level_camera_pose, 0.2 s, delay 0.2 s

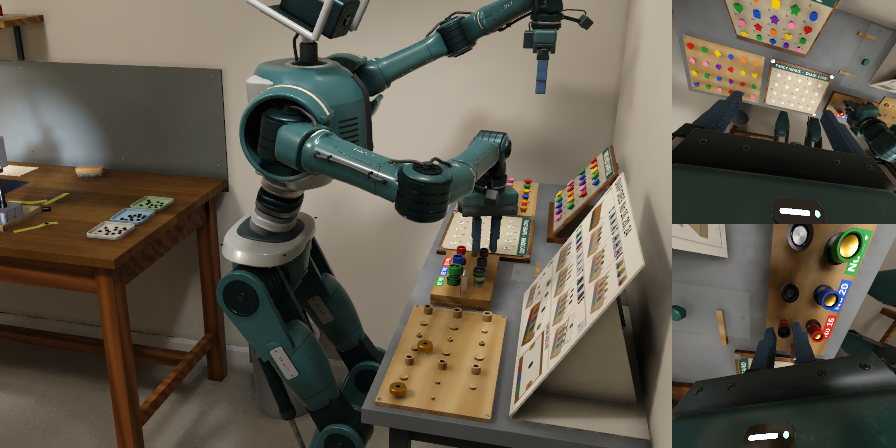R 299 595 1430, 0 100 0, -100 0 -10, 24. L 456 312 1693, 0 100 0, -26 0 -97, 110. Base. Camera 655, 0 36 93, 100 1 0
R575649608500600500400500490024 L614578673500600500474500403110 B500500500

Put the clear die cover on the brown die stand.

R589643605500600500400500503032
